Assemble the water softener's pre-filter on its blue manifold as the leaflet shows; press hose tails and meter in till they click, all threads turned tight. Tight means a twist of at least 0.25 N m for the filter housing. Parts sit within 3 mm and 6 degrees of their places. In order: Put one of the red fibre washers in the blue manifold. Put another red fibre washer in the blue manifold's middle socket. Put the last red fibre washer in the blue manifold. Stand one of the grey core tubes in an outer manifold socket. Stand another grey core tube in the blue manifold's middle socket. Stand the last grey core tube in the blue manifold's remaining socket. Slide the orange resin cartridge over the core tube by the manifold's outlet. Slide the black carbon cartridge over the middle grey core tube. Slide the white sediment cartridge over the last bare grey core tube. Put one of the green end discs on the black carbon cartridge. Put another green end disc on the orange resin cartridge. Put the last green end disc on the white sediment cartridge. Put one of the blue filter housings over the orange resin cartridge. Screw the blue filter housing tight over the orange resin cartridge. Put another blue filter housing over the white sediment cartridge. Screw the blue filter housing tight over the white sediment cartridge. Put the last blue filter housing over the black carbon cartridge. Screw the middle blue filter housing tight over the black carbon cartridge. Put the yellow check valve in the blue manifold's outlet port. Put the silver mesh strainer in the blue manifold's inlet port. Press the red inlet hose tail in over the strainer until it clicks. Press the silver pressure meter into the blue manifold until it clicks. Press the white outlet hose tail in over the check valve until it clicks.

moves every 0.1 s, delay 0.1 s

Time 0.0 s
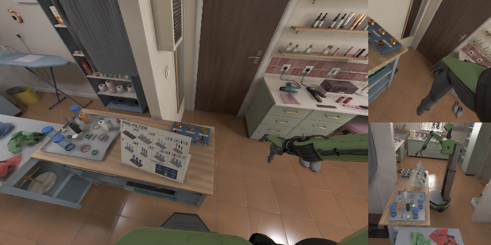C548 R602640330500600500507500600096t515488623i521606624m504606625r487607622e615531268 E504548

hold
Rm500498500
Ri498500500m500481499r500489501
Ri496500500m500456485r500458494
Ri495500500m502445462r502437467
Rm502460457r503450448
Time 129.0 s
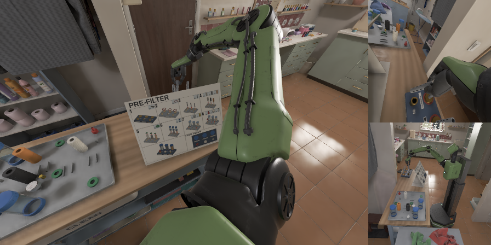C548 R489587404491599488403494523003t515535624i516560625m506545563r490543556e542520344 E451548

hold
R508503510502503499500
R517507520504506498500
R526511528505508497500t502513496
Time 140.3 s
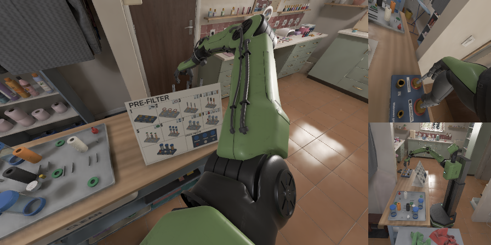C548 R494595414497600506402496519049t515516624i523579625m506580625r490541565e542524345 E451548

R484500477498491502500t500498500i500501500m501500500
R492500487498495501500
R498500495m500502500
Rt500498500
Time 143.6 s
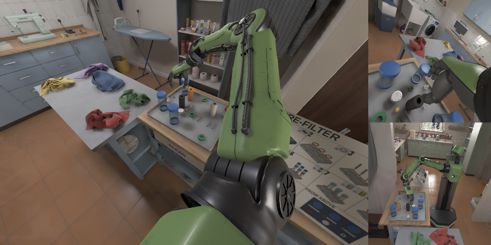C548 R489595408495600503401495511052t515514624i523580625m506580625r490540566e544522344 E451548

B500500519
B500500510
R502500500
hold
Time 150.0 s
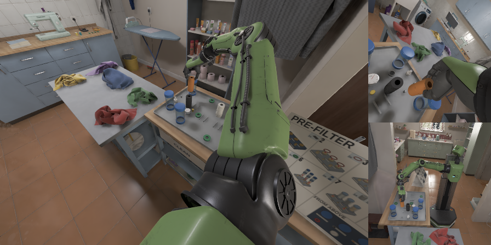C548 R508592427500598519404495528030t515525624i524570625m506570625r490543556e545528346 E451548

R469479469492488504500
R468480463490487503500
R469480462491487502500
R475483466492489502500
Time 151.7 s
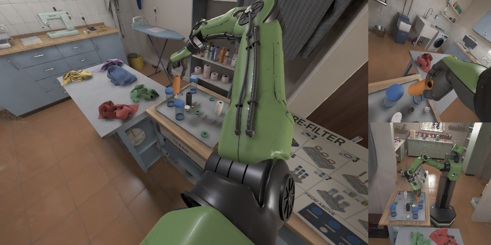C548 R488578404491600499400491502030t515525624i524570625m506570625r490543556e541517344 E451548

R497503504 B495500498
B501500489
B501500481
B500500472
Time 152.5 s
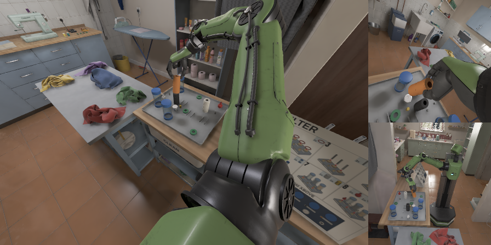C548 R488579404491600499400491502030t515525624i524570625m506570625r490543556e540517343 E451548

B500500436
B500500431
B500500426
R500500500 B500500422
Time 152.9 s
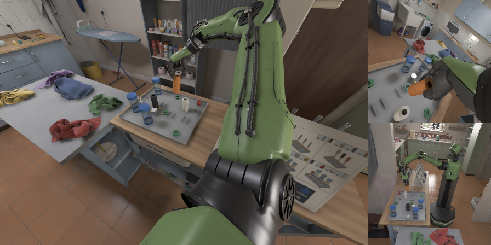C548 R489579404491600499400491502030t515525624i524570625m506570625r490543556e542517343 E451548

B500500419
B500500417
B500500415
B500500415
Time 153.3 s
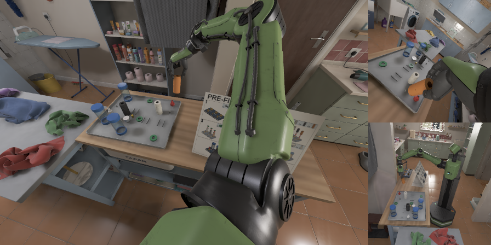C548 R489579404491600499400491502030t515525624i524570625m506570625r490543556e538517344 E451548

B500500416
B500500417
B500500419
B500500422
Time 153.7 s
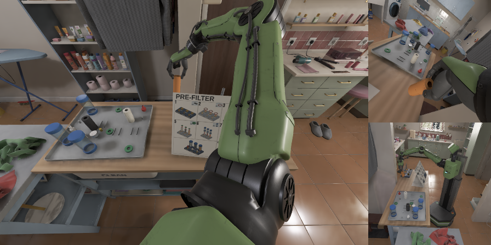C548 R489579404491600499400491502030t515525624i524570625m506570625r490543556e542517343 E451548

B500500427
B500500431
B500500436
B500500443
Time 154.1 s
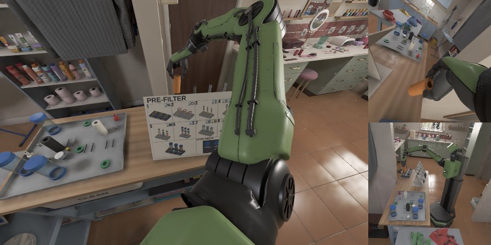C548 R489579404491600499400491502030t515525624i524570625m506570625r490543556e542517343 E451548

B500500450
B500500457
R498499499 B500500464
B500500473
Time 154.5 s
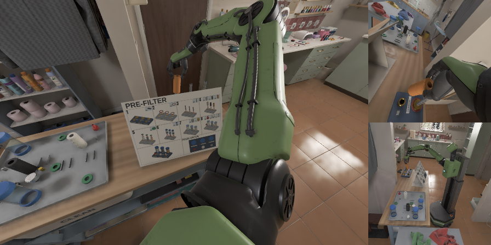C548 R489579404491600499400491502030t515525624i524570625m506570625r490543556e540517343 E451548

B500500482
R498500500 B500500490
hold
hold
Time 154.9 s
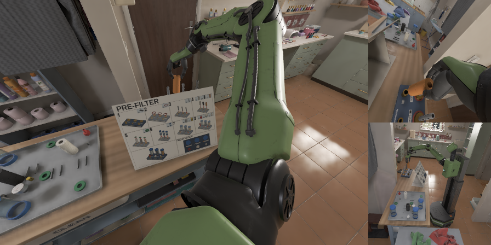C548 R488579404491600499400491502030t515525624i524570625m506570625r490543556e542517343 E451548

hold
R508498510502502499500
R516496520504505498500
R524495528505507498500
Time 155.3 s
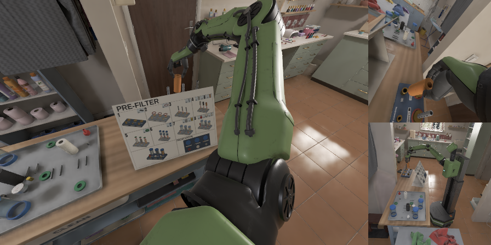C548 R490578407492600501400492504030t515525624i524570625m506570625r490543556e542517343 E451548

R529495531506509497500
R532494532507509497500
R532494532508509496500
R532495531509510496500
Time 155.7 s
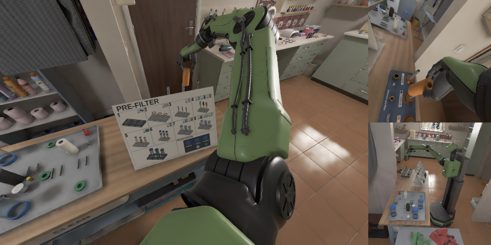C548 R503576420496599511401495515030t515525624i524570625m506570625r490543556e541521344 E451548

R533497529509510495500
R529500524508508495500
R522502518507506496500
R513506512504504497500
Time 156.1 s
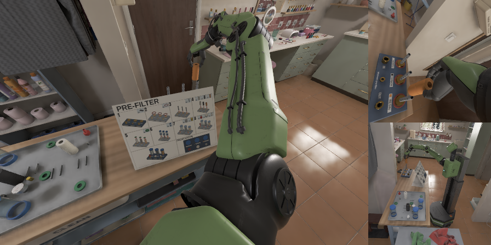C548 R517576433505597523404499528030t515525624i524570625m506570625r490543556e540526346 E451548

R507509506502503498500
R503507503
R501503501
hold
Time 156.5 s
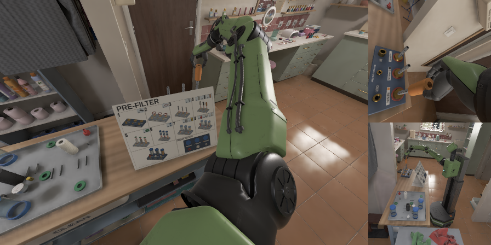C548 R519578435508597524405500531030t515525624i524570625m506570625r490543556e541528347 E451548

hold
R499500500
hold
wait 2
R500501499499501501500
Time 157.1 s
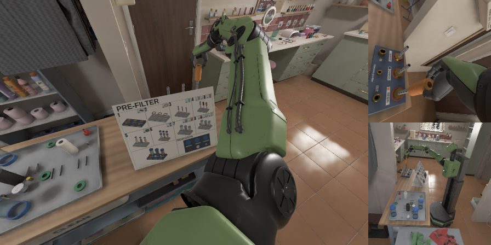C548 R519579435508597524405500531030t515525624i524570625m506570625r490543556e541528347 E451548

R501502499499503502500
R501502500
hold
R500502499
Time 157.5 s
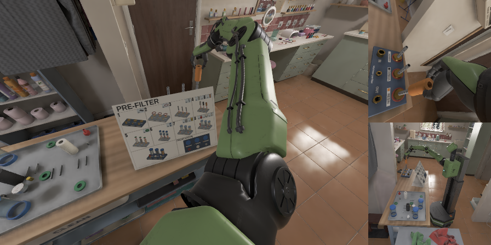C548 R519580435506597523406498533030t515525624i524570625m506570625r490543556e541528347 E451548

R500504499499501500500
R500505499
R500505499
R500503500
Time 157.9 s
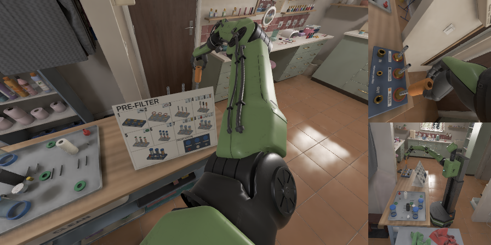C548 R519581434507597522406499534030t515525624i524570625m506570625r490543556e542528347 E451548

hold
hold
R499508500500501500500
R499517500
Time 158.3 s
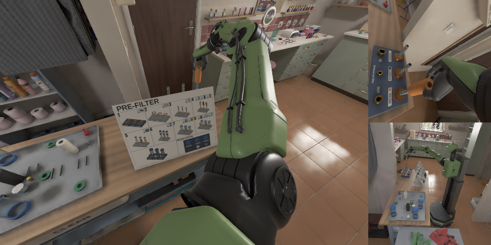C548 R519583435507597523406499535030t515525624i524570625m506570625r490543556e542529347 E451548

R500522499500502500500
R500522500500503500500
R500522500500504500500
R499522500500505500500
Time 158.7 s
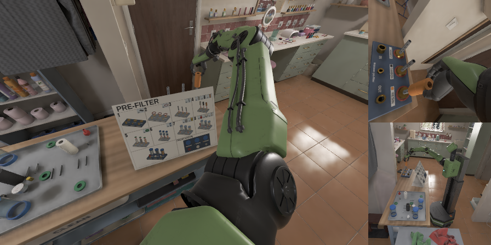C548 R519592434508597522407499538030t515525624i524570625m506570625r490543556e543530347 E451548

R499522500500505500500
R500521500500506500500
R500519500500506500500
R499516500501505500500
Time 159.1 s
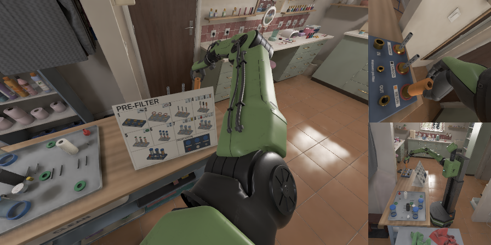C548 R519602434510597521411499546030t515525624i524570625m506570625r490543556e545533347 E451548

R499513499501505500500
R500510499500504500500
R500506499
hold
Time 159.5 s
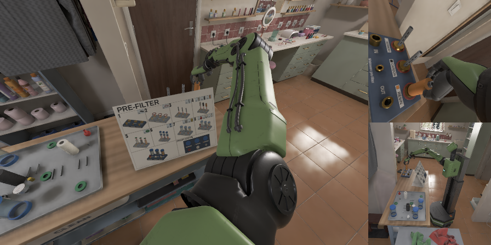C548 R519607434511597521414499551030t515525624i524570625m506570625r490543556e545534347 E451548

hold
hold
Rt500513497i500493498m499493498
Rt500504499i500498499m500498499
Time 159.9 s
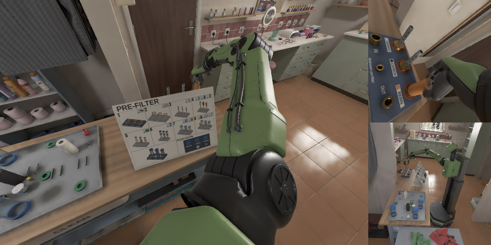C548 R519607434511597521414499551030t515525624i524570625m506570625r490543556e545534347 E451548

Rt500499500i500501500m500501500
Rt500498500i499503500m500502500
Rt500497500i499504500m500503500
Rt500496500i500504500m500504500
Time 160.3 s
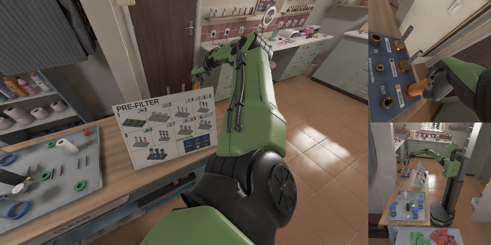C548 R519607434511597521414499551036t515522624i523573625m506573625r490543556e545534347 E451548

Rt500492500i500507500m500507500r500498504
Rm500505500r500497506
Rr500497507
Ri500501500r500499506
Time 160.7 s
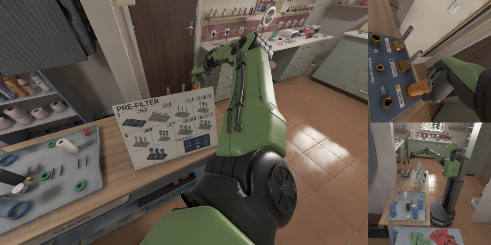C548 R519607434511597521414499551049t515515624i523579625m506579625r490541560e545534347 E451548

Rr500500504
hold
Rr500500501
Rr500500501
hold
R500498500t500499500i500501500m500501500
R499489499500497501500
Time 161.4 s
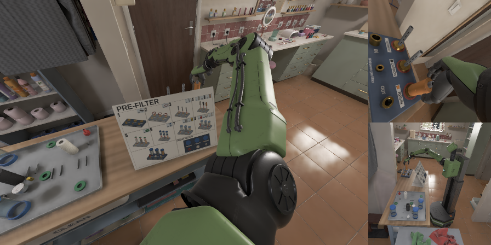C548 R519607434511597521414499551050t515514624i523579625m506579625r490540566e545534347 E451548

R498479498499493502500
R495479493498493503500
R489483488496493505500
R481487481493493507500
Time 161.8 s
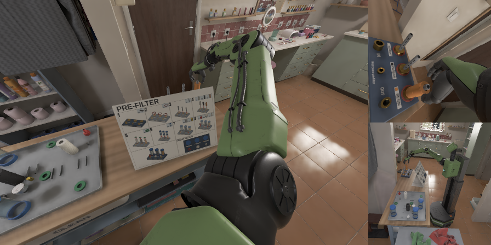C548 R518599433506598520410497544051t515514624i523580625m506580625r490540566e546532347 E451548

R475487474491491508500
R473491469490490508500
R474496467490491508500
R477505466491492507500
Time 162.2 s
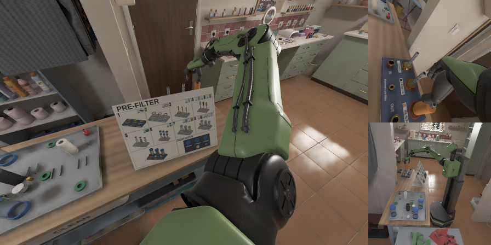C548 R508595423495599509406492534052t515514624i523580625m506580625r490540566e547529345 E451548

R480513467491492505500
R485515471493494504500
R489513477494496503500
R494507486
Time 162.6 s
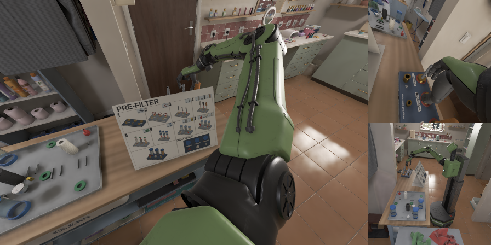C548 R499599409487599496404488525052t515514624i523580625m506580625r490540566e551529344 E451548

R498502494499499501500
hold
hold
R499500500
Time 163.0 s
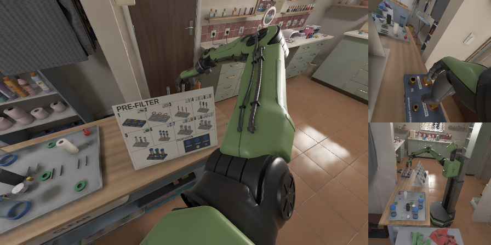C548 R498601405485599493404487523052t515514624i523580625m506580625r490540566e552530344 E451548

B500500504
B500500511
B500500521
B500500531
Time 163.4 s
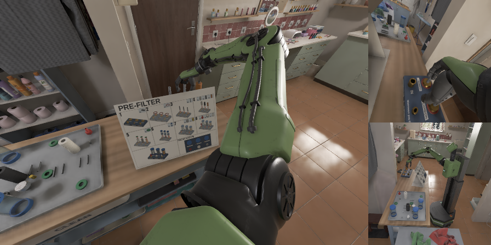C548 R498601405485599493404487523052t515514624i523580625m506580625r490540566e552529344 E451548

R498500499 B500500539
B500500547
B500500554
R499499500 B500500561
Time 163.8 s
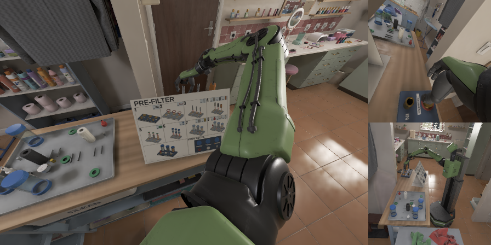C548 R497601405485599493404487523052t515514624i523580625m506580625r490540566e552529344 E451548

B500500566
B500500572
R499500499500499499500 B500500576
B500500580
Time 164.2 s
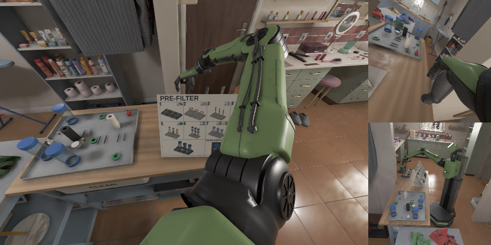C548 R497601405485599493404487523052t515514624i523580625m506580625r490540566e555529343 E451548

R499499500500500500500 B500500582
R499499500 B500500584
B500500585
B500500585
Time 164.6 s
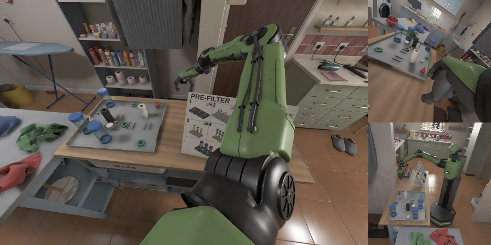C548 R497601405486599493403488523052t515514624i523580625m506580625r490540566e551529344 E451548

B500500583
B500500581
B500500578
B500500574
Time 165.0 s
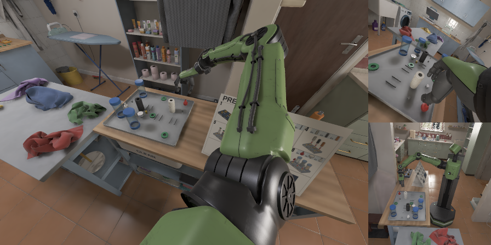C548 R497601405486599493403488523052t515514624i523580625m506580625r490540566e551529344 E451548

B500500569
R501500500 B500500563
B500500556
B500500548
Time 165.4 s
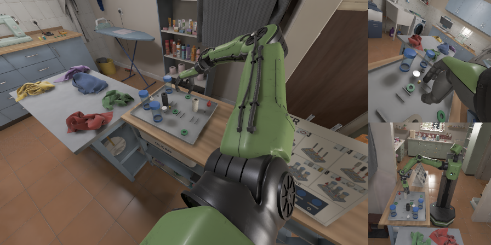C548 R497601405486599493403488523052t515514624i523580625m506580625r490540566e554529343 E451548

B500500541
B500500533
R501500500 B500500525
B500500516
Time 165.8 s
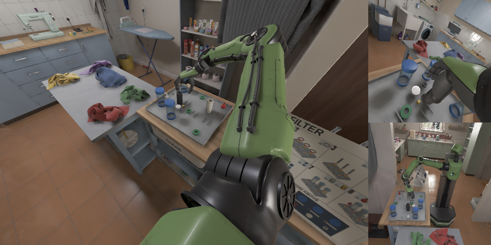C548 R497601405486599493403488523052t515514624i523580625m506580625r490540566e553529344 E451548

R502500500
hold
hold
hold
